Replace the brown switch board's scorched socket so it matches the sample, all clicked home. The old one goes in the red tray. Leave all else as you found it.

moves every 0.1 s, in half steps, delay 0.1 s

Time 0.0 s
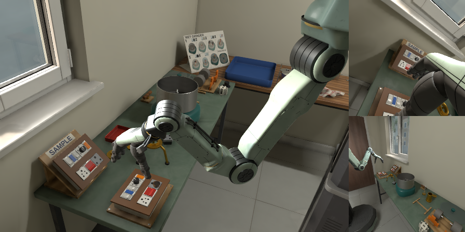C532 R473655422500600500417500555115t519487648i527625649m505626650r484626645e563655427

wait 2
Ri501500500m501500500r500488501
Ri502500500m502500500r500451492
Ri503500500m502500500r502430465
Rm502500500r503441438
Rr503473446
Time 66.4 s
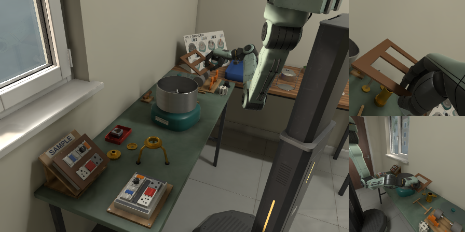C532 R559653648454585526428447545015t520537648i531572650m508572650r487551567e604655547

R424458411506500515500
R418472409503500512500
R416484410
R415494412
R413500414
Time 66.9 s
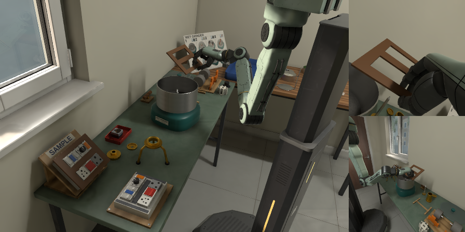C532 R537644624447579531433439543015t520537648i531572650m508572650r487551567e598662526

R413504412
R415504412499500504500
R417502416
R420502419500500502500
R424504423500500500500
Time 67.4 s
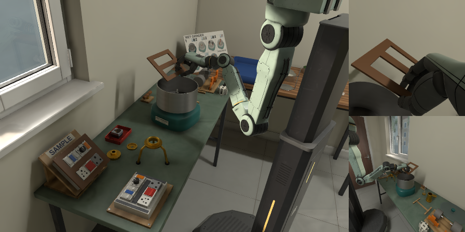C532 R513645600447579530434439544015t520537648i531572650m508572650r487551567e597664509

R426504426
R428504426498500502500
R430502424
R432502422
R440504419498500500500
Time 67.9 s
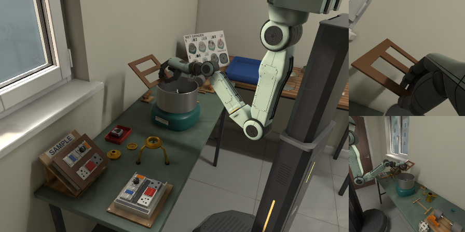C532 R493646578447579530434439545015t520537648i531572650m508572650r487551567e600665503

R445506414
R453506411
R460506408
R466506403498500500500
R474506402
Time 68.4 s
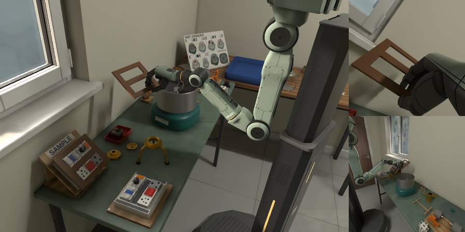C532 R479648553448580530435440546015t520537648i531572650m508572650r487551567e601665503

R482508401
R490510401498498500500
R497510398496498499500
R503512397
R507518392493498495500
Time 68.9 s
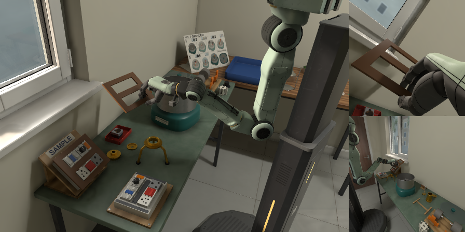C532 R475651525448580529435441547015t520537648i531572650m508572650r487551567e602665503

R508524388491496491500
R512530388491496489500
R519538389488494483500
R523546392483492480500
R525550396481492476500
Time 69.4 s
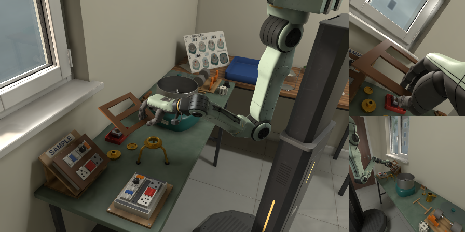C532 R479659493455587520428451549015t520537648i531572650m508572650r487551567e599665503

R528556402480490470500
R531562406478488468500
R533566409478488466500
R535568411477488464500
R533568411479488464500
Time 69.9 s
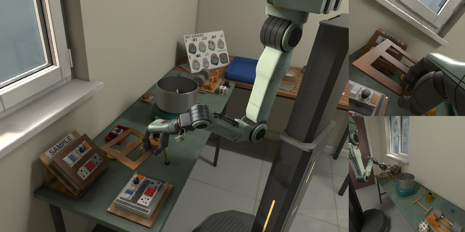C532 R489676466480598500414482548015t520537648i531572650m508572650r487551567e593664499

R530564420482488466500
R525548439484490472500
R517532460488494481500
R508514481493498491500
Rt505530489
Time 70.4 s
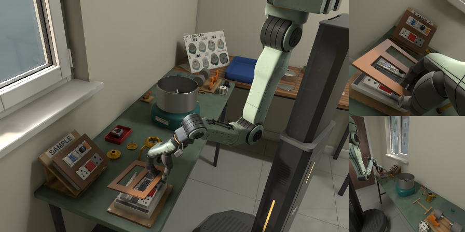C532 R497690448504599486410510542015t520537648i531572650m508572650r487551567e588664494

hold
hold
R500514500500496500500
R502528498500492500500
R502532500
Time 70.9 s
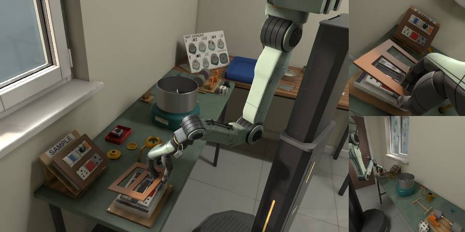C532 R497692447506599486409511540015t521537648i531572650m508572650r487551567e588664494

R500528500
R500522500498500500500
R500514500
R500508500500496500500
R500502500500492502500
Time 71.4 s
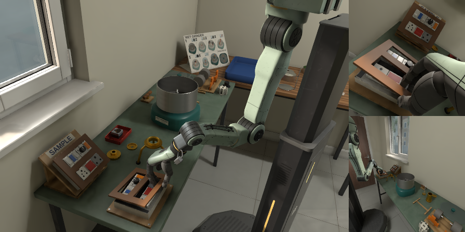C532 R497698447506599485408511538015t521537648i531572650m508572650r487551567e590664496

R502500500502490500500
R502502498506490499500
R501506494510494499500
R503508494514496498500
R505506495510500501500t502530489i497484494
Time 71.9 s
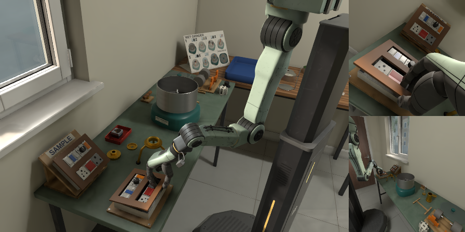C532 R497700447508599492406510532015t521537648i531572650m508571649r487551567e589664496

R508504497504502503500
R506504499500502504500
R504506500500502504500
hold
hold
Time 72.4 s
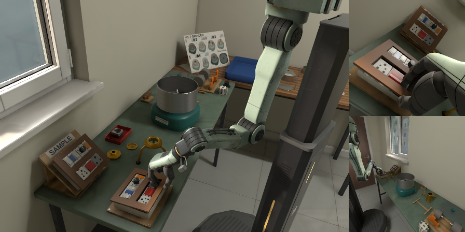C532 R498700446504600496406506534015t521537648i531572650m508572650r487551567e590664495

Rt502523492i498488496m499490495
R502504502t501508498i499496499m500496499
Rt500499500i500501500m500501500
R500504502
Ri500501500m500501500
Rt500500499i500502500m500501500
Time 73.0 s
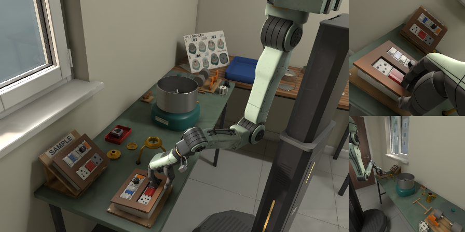C532 R498700446505600496406506533019t520535649i530573650m508573650r487551567e590664495

Rt500498500i500504500m500504500
R500502502t500494500i500510500m500510500r500499504
R500500502t500490500i500514500m500515500r500499506
R500496500t499490500i500518500m500518500r500499506
R498484498t499490500i500519500m500518500r500499507
R495470495502500502500t499491500i500512500m500512500r500499506
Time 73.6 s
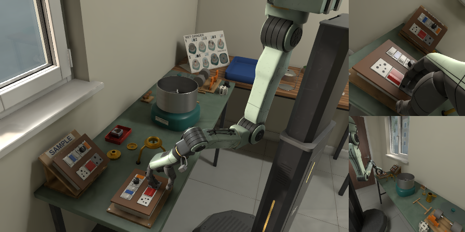C532 R498700446505600496406506534043t520525648i530587649m508588649r487550573e590664495

R488476485505502507500t500490500r500499505
R481490476505502511500t500489500i500504500m500505500
R478498470505502511500t500489500i500507500m500507500
R480500472505502511500t500493500
R481500474505502511500
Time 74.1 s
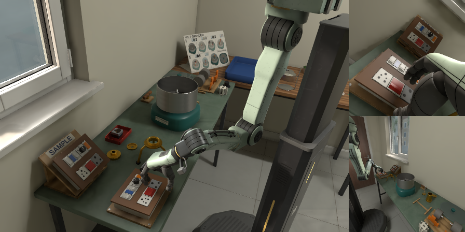C532 R494695442498600500406498535074t519510649i530602650m508603649r487549579e586663491

R483502478505502511500
R490500485
hold
hold
hold
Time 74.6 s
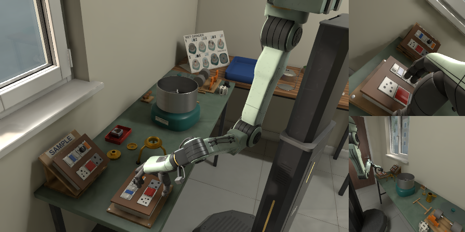C532 R490695437491600503407490536080t519507649i530606649m508606649r487549579e584662488

hold
R500522500
R500540500502500502500
R500538502
R500526500
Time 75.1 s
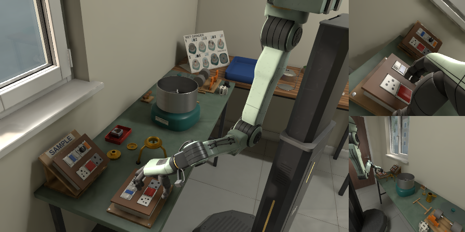C532 R490700437490599504407489536080t519506649i530606649m508606649r487549579e585662488

R502522500
R502526500m500500501
R502532500i501500501m501500502
R500540500
R500546500i501499501m501499503
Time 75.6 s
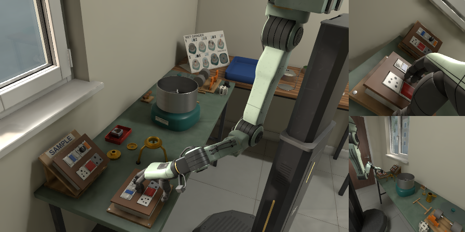C532 R490703437486599505408485536081t519506649i530606649m508606648r487549579e586663489

R500552500m501500503
hold
R500550502
Ri502500500m502500504
R498550502496498480500
